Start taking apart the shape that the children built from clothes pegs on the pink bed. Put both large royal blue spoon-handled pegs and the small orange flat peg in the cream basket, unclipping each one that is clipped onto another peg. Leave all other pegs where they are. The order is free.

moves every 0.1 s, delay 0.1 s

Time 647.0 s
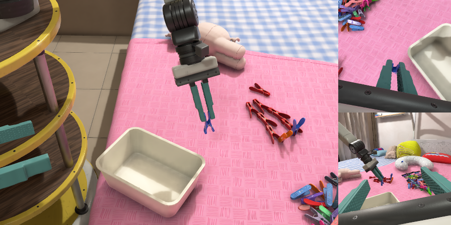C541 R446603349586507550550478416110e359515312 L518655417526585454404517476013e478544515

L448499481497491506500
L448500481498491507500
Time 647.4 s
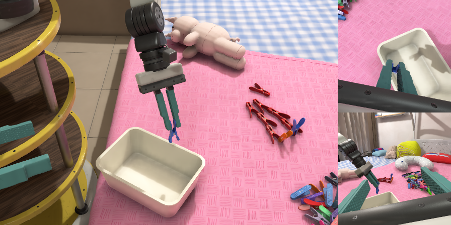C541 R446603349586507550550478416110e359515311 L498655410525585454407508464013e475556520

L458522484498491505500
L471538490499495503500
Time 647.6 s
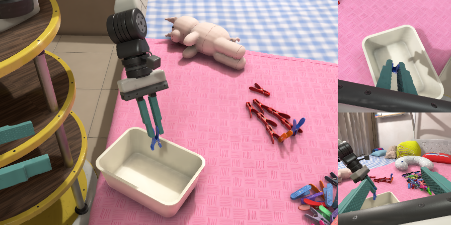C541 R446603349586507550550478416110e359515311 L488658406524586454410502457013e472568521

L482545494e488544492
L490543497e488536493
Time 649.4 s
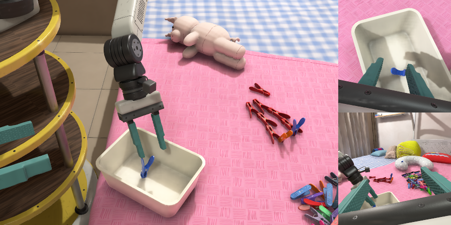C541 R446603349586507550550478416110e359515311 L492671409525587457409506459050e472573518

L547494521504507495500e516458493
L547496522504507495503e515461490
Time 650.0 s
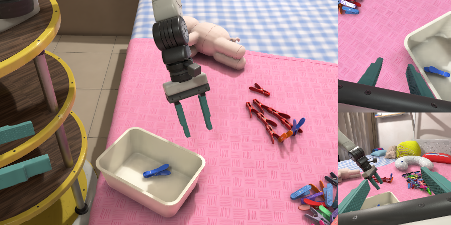C541 R446603349586507550550478416110e359515311 L521668422528588461405519474053e481551512

L547496523504503495500
L548496523504501496500
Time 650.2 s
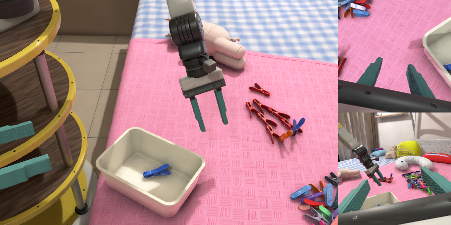C541 R446603349586507550550478416110e359515311 L535667428530588463405524480053e486541504

L548496522504499496500
L548496522505499496500
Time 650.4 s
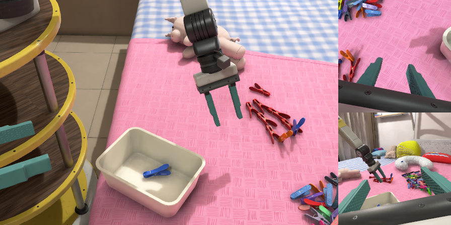C541 R446603349586507550550478416110e359515311 L546667433532588465406527481053e489536496

L546497523505499496500
L549494522504498495503
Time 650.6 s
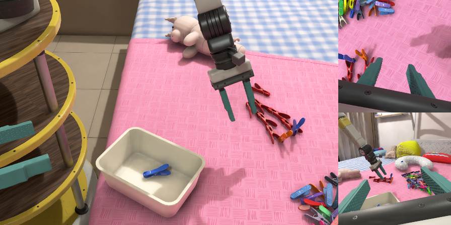C541 R446603349586507550550478416110e359515311 L556666437535588469407531481053e493531482

L549496523504498495500
L548498522505499495500
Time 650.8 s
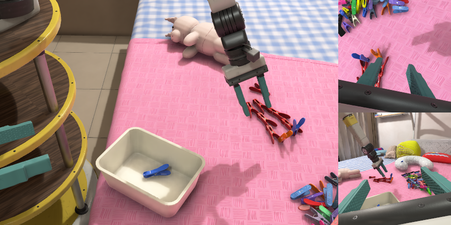C541 R447603349586507550550478416110e359515312 L568665442539588471408534481053e496531470

L546504520505499495500
L542510516504499495500
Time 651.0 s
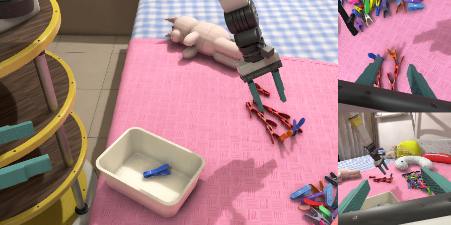C541 R446603349586507550550478416110e359515312 L579665447542587474409538482056e498536463

L529515508503499497500
L516517502503500498500
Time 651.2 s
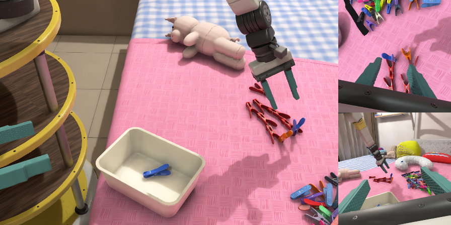C541 R446603349586507550550478416110e359515312 L588667449545586476411541483056e499544459

L505512500
L500504502
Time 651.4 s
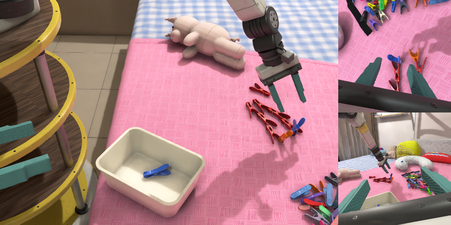C541 R446603349586507550550478416110e359515312 L590671449545586478411542484056e499548457

hold
hold
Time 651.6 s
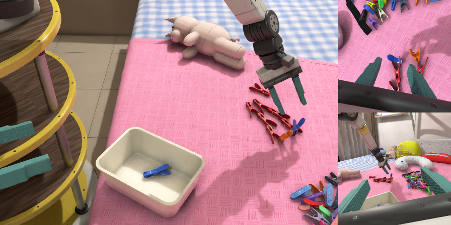C541 R446603349586507550550478416110e359515312 L591671449545586478411543484056e499549457

hold
hold
hold
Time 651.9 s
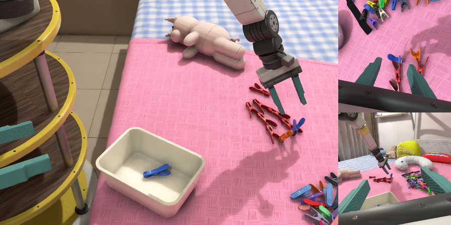C541 R446603349586507550550478416110e359515311 L591671449546586478411543483056e499549457

L497500501
hold
hold
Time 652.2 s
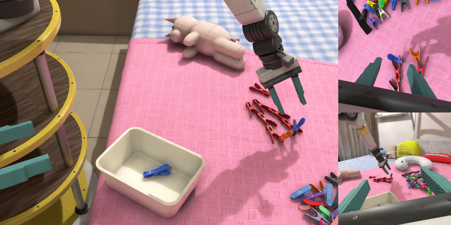C541 R446603349586507550550478416110e359515311 L590671449546586478411543483056e499548458

L499498500
hold
L502504498500499500500
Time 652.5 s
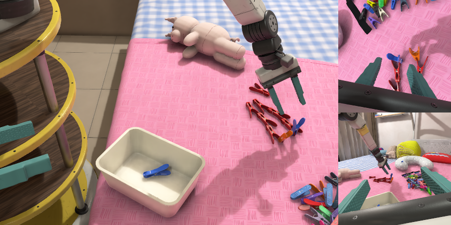C541 R446603349586507550550478416110e359515311 L590671449546586478411543483056e499548458

L508514495499498501500
L512520493499497502500
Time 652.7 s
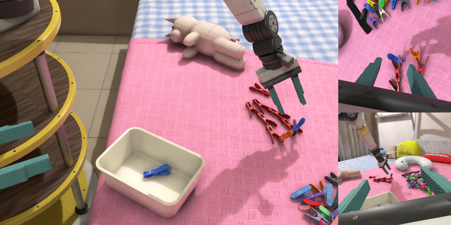C541 R446603349586507550550478416110e359515311 L591673449546586478411542482056e499554456

L512521493
L510519494500499500500
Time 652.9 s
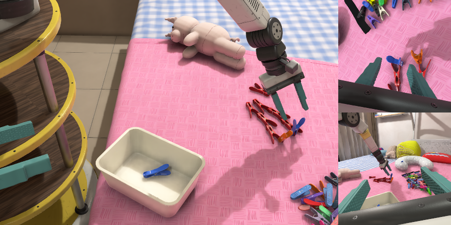C541 R447603349586507550550478416110e359515312 L594678447544587479411541480056e498563453

L509517496
L504512496500499499486
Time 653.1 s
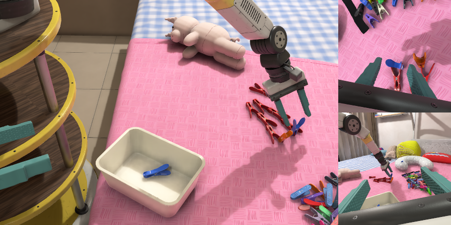C541 R446603349586507550550478416110e359515312 L597683446544587479411540480056e496573452

L496505497
L492499498500500499476
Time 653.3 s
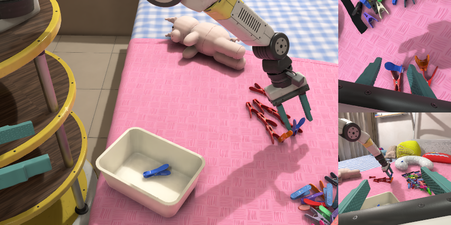C541 R446603349586507550550478416110e359515312 L597685445544587479411540479056e495575452

L492499498
L493500499500500500470
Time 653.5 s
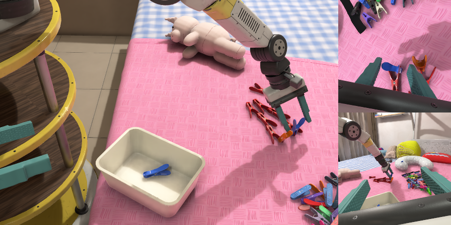C541 R446603349586507550550478416110e359515312 L596685445545587479411541479042e496571452

L493501499
L494500499499500500490
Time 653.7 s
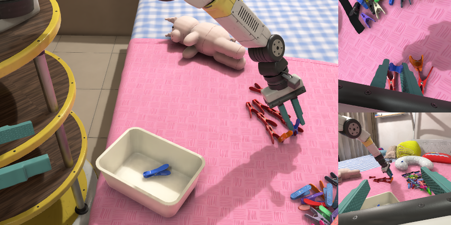C541 R446603349586507550550478416110e359515312 L595685445545587479411541479025e496570452

L495500500
L496499500500500501496
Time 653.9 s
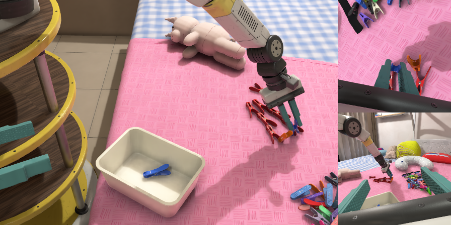C541 R446603349586507550550478416110e359515311 L594686444545587479411541479017e497568452

L497499500
hold
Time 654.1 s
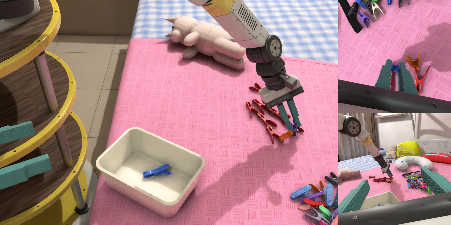C541 R446603349586507550550478416110e359515311 L593686444544587479411540479015e497568452

hold
L499499500500500499494
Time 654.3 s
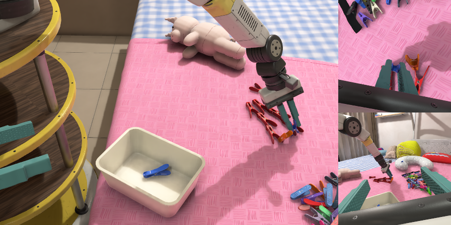C541 R446603349586507550550478416110e359515311 L593686444544587479411540479015e497569452

hold
hold
